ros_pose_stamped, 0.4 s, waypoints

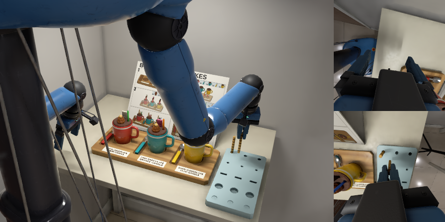R 591 -245 136, 13 7 -99, 45 -89 0, 9. L 217 293 102, -7 27 -96, 97 24 0, 94. Base. Camera -432 -582 843, 72 47 -51, 56 -83 3
right_pose: {position: {x: 0.5915, y: -0.2450, z: 0.1357}, orientation: {x: -0.970, y: -0.232, z: -0.072, w: 0.017}}
right_gripper: {position: 0.0090}
left_pose: {position: {x: 0.2170, y: 0.2934, z: 0.1017}, orientation: {x: -0.608, y: -0.781, z: -0.087, w: 0.113}}
left_gripper: {position: 0.0936}
base: {forward: 0.0000, left: 0.0000, turn_left: 0.000}

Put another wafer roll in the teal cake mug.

right_pose: {position: {x: 0.4671, y: -0.1675, z: 0.1701}, orientation: {x: -0.969, y: -0.236, z: -0.068, w: 0.019}}
right_gripper: {position: 0.0093}
left_pose: {position: {x: 0.2165, y: 0.2935, z: 0.1019}, orientation: {x: -0.608, y: -0.781, z: -0.087, w: 0.112}}
